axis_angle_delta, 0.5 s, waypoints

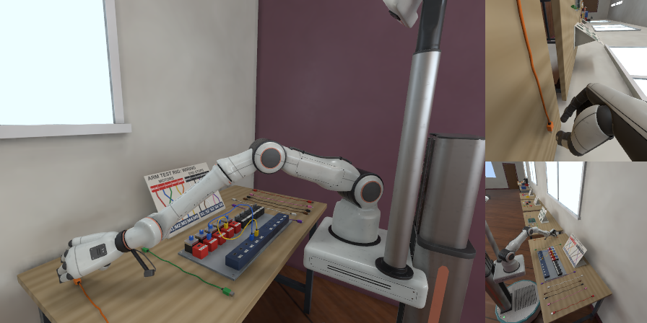R 777 594 48, 82 -3 -57, 12 99 11, 9, tips 21 45 176, 27 88 178, 4 62 106, -14 57 94, -30 55 85. Base. Camera -4 864 533, 52 -83 -19, -84 -54 2

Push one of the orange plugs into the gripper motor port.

position: -0.1 0.1 -4.1; rotation: 0.80 -0.39 0.45 0.3; gripper: 0.7; thumb: 0.0 0.4 -0.1; index: -0.1 -0.1 -0.1; middle: 0.1 0.0 -0.1; ring: 0.0 0.0 -0.1; little: 0.0 0.1 0.0
base: 0.0 0.0 0.0
